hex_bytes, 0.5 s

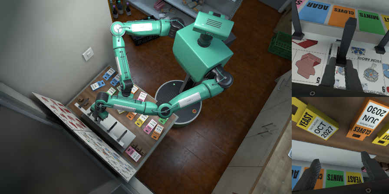R -150 1310 433, -14 86 -49, 98 6 -18, 76. L -306 1144 278, -31 87 -39, 78 0 -63, 17. Base. Camera 1441, 1 93 36, 100 -1 0

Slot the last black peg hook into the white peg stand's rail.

8B3A4490B901A60BEE4ED8087C68387FA803803FFF800800800
